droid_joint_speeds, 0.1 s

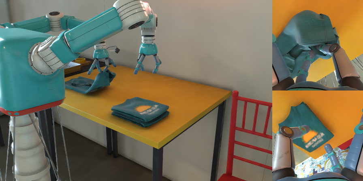R joints 123 81 -119 104 -64 74 -61, 450 -368 185, 1 0 -100, 11 -99 0, 48, tips 0 -31 123, 96 0 108, 0 30 123, -96 0 109. L joints 104 20 -83 81 -77 75 -2, 434 -63 117, 1 -11 -99, 12 -99 11, 3, tips 0 6 123, 97 0 108, 0 -10 123, -102 0 103. Torso joints 373. Base. Camera -440 -1147 534, 67 65 -36, 69 -72 -1

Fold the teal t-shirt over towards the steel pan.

[0.00, 0.00, 0.00, 0.00, 0.00, 0.00, 0.00, 0.62, 0.000, 0.000, 0.000, 0.000, 0.000, 0.000, 0.000, 0.000, 0.000, 0.000, 0.000, 0.000, -0.08, 0.33, 0.08, 0.34, 0.01, -0.10, 0.01, 1.00, 0.000, 0.000, 0.000, 0.000, 0.000, 0.000, 0.000, 0.000, 0.000, 0.000, 0.000, 0.000, 0.000, 0.000, 0.000, 0.00]
